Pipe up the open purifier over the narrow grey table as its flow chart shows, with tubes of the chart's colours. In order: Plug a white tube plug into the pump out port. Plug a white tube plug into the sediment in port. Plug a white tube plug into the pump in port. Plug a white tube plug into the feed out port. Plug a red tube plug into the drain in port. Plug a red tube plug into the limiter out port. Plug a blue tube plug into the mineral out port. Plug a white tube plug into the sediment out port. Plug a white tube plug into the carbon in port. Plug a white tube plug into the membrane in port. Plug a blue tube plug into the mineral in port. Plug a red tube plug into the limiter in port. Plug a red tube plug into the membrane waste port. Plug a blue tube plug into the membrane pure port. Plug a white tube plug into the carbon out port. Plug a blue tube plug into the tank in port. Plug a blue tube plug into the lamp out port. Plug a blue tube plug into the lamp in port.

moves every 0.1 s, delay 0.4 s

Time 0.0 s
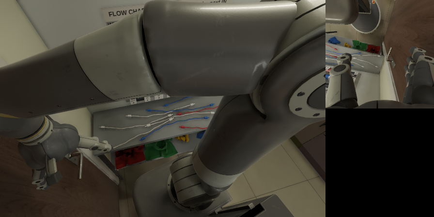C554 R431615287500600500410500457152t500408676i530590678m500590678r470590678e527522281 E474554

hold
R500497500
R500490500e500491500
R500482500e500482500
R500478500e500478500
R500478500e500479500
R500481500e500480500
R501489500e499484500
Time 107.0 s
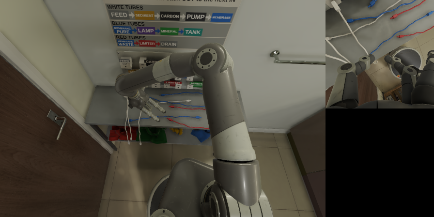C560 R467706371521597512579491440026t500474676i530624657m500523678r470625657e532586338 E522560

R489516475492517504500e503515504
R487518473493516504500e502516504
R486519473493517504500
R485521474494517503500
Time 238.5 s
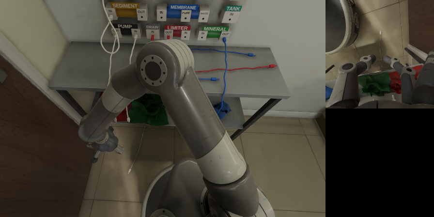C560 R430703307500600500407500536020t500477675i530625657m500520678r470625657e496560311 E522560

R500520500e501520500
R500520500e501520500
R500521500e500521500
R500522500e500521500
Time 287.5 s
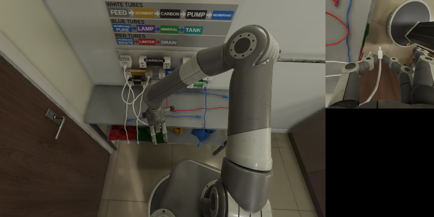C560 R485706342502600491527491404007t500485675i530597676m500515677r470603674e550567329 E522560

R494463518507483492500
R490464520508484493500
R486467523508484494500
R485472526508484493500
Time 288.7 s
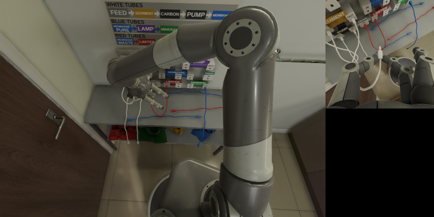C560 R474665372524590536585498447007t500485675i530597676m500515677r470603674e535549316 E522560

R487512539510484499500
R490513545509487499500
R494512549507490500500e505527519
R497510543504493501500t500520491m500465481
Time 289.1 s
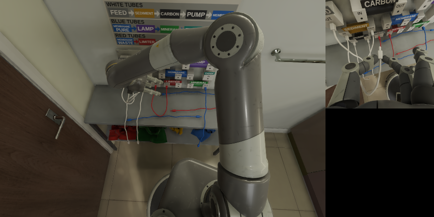C560 R467667387519582554595499469007t500485675i530597676m500515677r470603674e531554320 E522560

R501508532502497501500
R502504520
R501502510
R501501505
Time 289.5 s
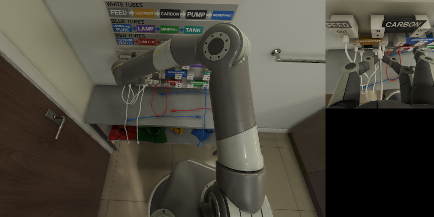C560 R463671407510575565599499486007t500485675i530597676m500515677r470603674e531564327 E522560

hold
hold
hold
R500504502503501500500
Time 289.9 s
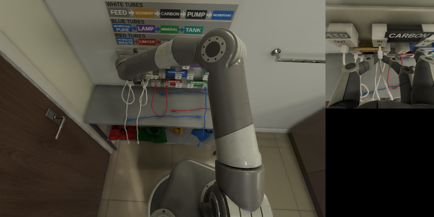C560 R463673415508575566599500488007t500485675i530597676m500515677r470603674e532569330 E522560

R499506503505502499500
R498504504504501499500
R499501504
R502500505
R501500506
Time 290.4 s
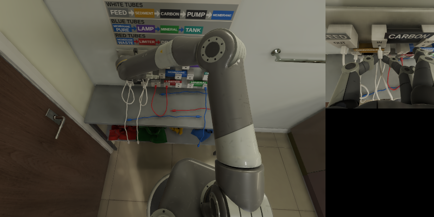C560 R463674416508573567599500487007t500485675i530597676m500515677r470603674e531570331 E522560

R501499506
hold
R503500506
hold
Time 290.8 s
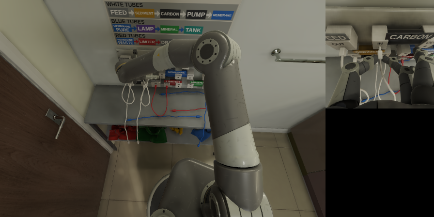C560 R463675418510571570599500487007t500485675i530597676m500515677r470603674e529572331 E522560

hold
hold
R502499506
hold
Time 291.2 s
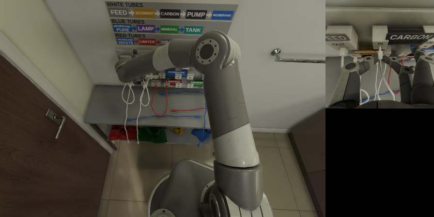C560 R463675418509571570599500487007t500485675i530597676m500515677r470603674e529572332 E522560

hold
R502500503
R502499500
R500498498
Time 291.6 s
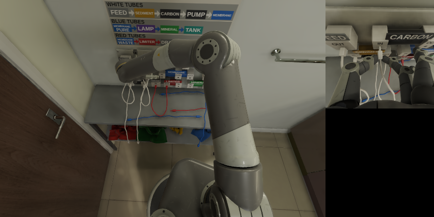C560 R463675418509571570599500487007t500485675i530597676m500515677r470603674e529572332 E522560

R500497497
R499498499
R500499503
R500500505
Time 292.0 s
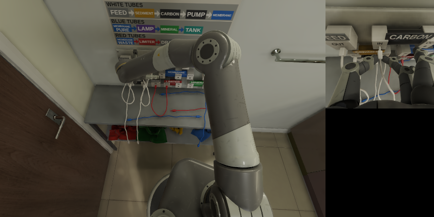C560 R463675417510571570599500487007t500485675i530597676m500515677r470603674e529571331 E522560

R501499506
R501499506
hold
R501500506
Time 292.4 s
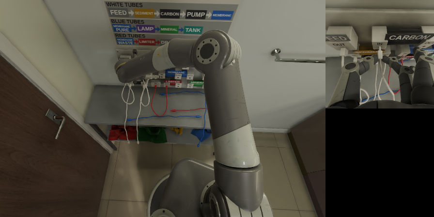C560 R463674417510571570599500487007t500485675i530597676m500515677r470603674e529571331 E522560

R502499506
hold
R502500506t500519491m500464480
hold
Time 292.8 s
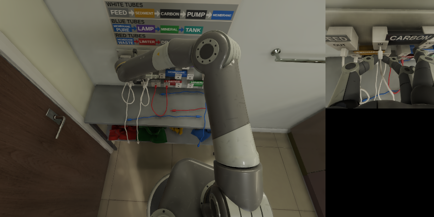C560 R463674418510571569599500486007t500485675i530597676m500515677r470603674e529571331 E522560

hold
R502500507
hold
R502500508
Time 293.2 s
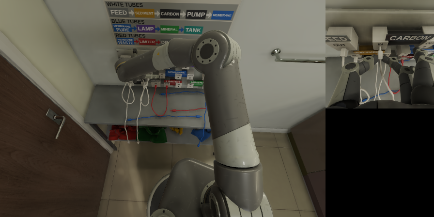C560 R463674418510571569599500486007t500485675i530597676m500515677r470603674e529571331 E522560

R502499509
hold
Rt500521490m500466482
hold
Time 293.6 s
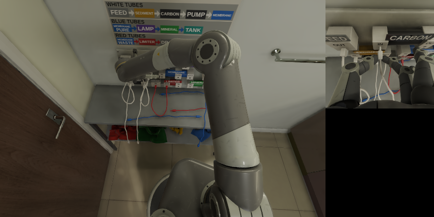C560 R463674418509571569599500487007t500485675i530597676m500515677r470603674e529571332 E522560

hold
R502500507508501499500e496503501
R502501506515501498500e489503500
R502501506518500497500e485505500
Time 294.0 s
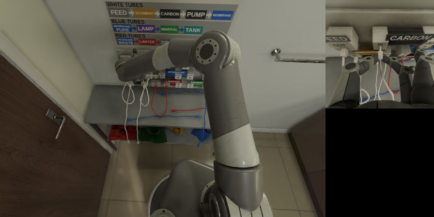C560 R462674418509571569599500486007t500485675i530597676m500515677r470603674e529571332 E522560

R502500506518500497500
R502500506518500498500
R501501506517500498500
R500500506510500499500
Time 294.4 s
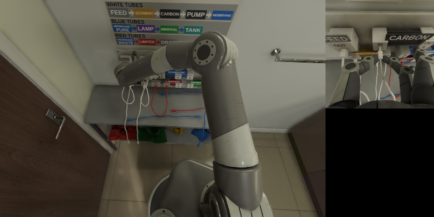C560 R462674418511566574599500486007t500485674i530597676m500515677r470603674e526572332 E522560

R500499507
R502498509500500500500
R502499510
R501501508
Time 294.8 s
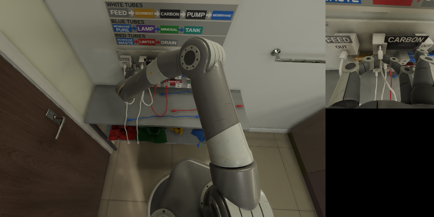C560 R463675419513542590599500486007t500485674i530597676m500515677r470603674e519576332 E522560

R501502505
R501503504
R501503505
R501501505
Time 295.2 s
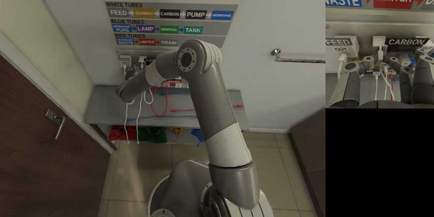C560 R463674421513540591599500486007t500485674i530597676m500515677r470603674e519577332 E522560

R501499504
R501497503
R501497504
R501500504
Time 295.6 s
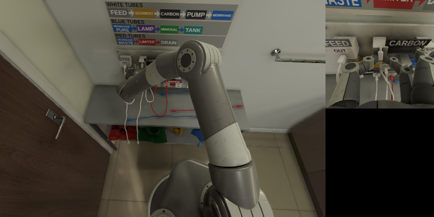C560 R463675422513540591599500486007t500485674i530597676m500515677r470603674e519578333 E522560

R501502503
R501503500
R501503496
hold
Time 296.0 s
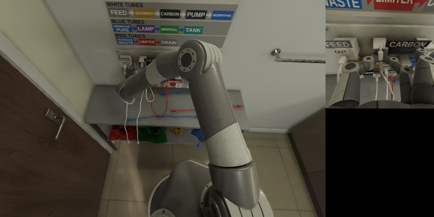C560 R463674423513540591599500486007t500485674i530597676m500515677r470603674e519577332 E522560

R501501499
hold
R500501500
R500501499
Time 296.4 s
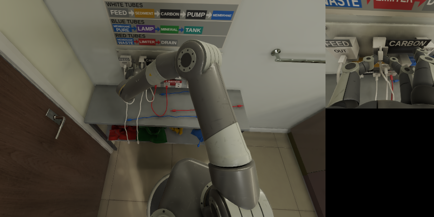C560 R463674422513540591599500486007t500485674i530597676m500515677r470603674e519577332 E522560

R500500493499500500500
R500499487497500500500
R500498489492500501500
R501497494487500502500e517487498
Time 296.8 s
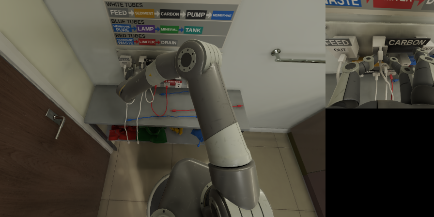C560 R463675421513540591599500486007t500485674i530597676m500515677r470603674e519577332 E522560

R502497497484499502500
R501496498484499502500
R500496498485499502500
R500496498485499502500
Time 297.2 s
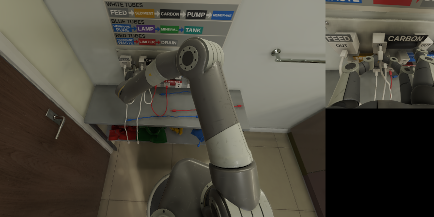C560 R463675417512545588599500486007t500485675i530597676m500515677r470603674e520574331 E522560

R501498499487500502500
R501498500491500501500
R500499499494499501500
R499499499496499501500
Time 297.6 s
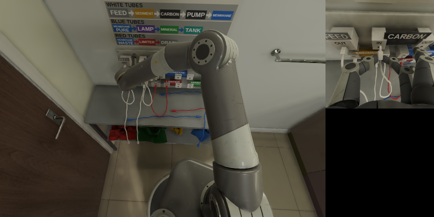C560 R463674416510565576599500487007t500485675i530597676m500515677r470603674e527569330 E522560

R501500500
hold
hold
hold
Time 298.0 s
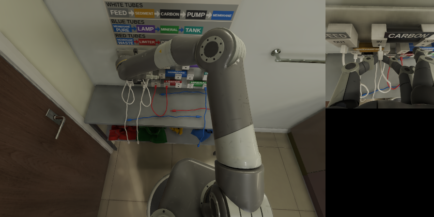C560 R463673415508575565599500488007t500485675i530597676m500515677r470603674e531569330 E522560

hold
R499509504496501500500
R499517509492501501500
R499513509494500501500
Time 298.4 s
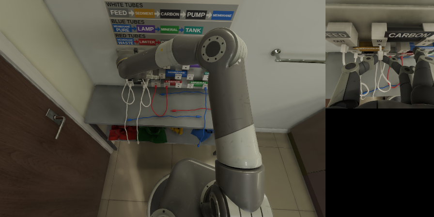C560 R463673415507576564599500488007t500485675i530597676m500515677r470603674e532569330 E522560

R501504506
R501499504
R500499505
R500499504
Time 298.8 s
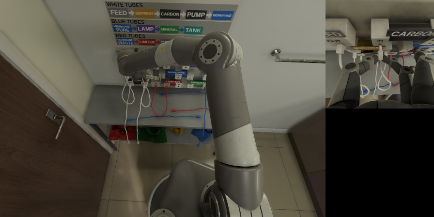C560 R463677417507580559599500488007t500485675i530597676m500515677r470603674e532573332 E522560

R501497503
R501495502
R501495502
hold
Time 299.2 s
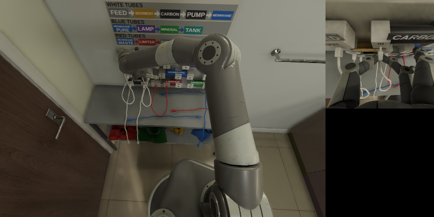C560 R463679419507581558599500488007t500485675i530597676m500515677r470603674e532575333 E522560

R502497503
hold
hold
hold
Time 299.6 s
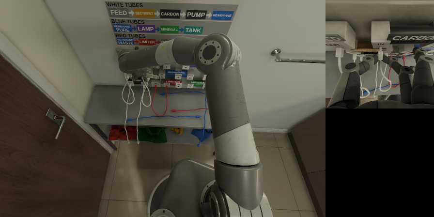C560 R463678419507581558599500488007t500485675i530597676m500515677r470603674e532575333 E522560

R502496500509500499500e496495497
R502495497516500498500
R501495497518500498500
R500495498518500498500
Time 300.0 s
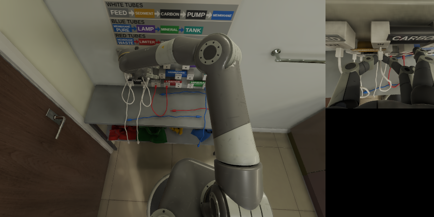C560 R463678419507581558599500488007t500485675i530597676m500515677r470603674e532575333 E522560

R500496499518500498500
R499497499518500498500
R499499499519500497500
R499501500517500498500
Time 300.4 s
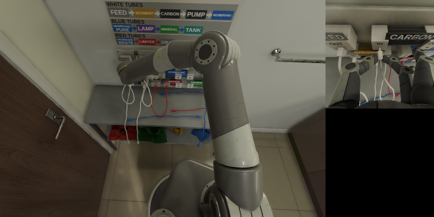C560 R463676419509567573599500488007t500485675i530597676m500515677r470603674e529571331 E522560

R499500503510500499500
R500497506503500500500
R500497508
R501498509
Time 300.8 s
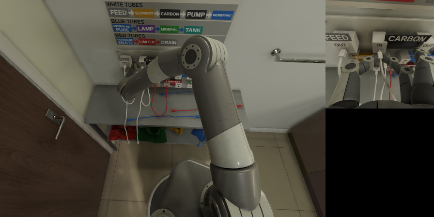C560 R463676418510545589599500489007t500485675i530597676m500515677r470603674e521573330 E522560

R500501507
R501501508
R501501509
R501501510
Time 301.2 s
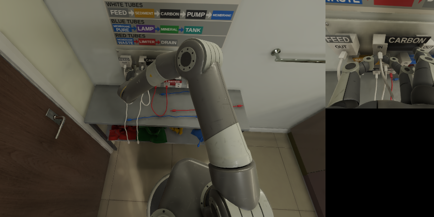C560 R463675420510541591599500488007t500485675i530597676m500515677r470603674e518575331 E522560

R502500510
R502498509
R501496506
R501494507
